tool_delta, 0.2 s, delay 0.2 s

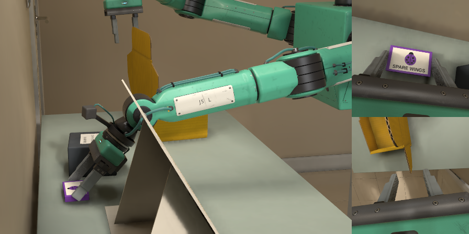R -152 245 1802, 9 99 -8, -95 6 -31, 49. L -210 473 1166, -65 74 -17, -24 1 97, 84. Base. Camera 495, 0 26 96, 100 0 0

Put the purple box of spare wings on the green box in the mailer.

R500499500 L504512417500500500497 B500500500
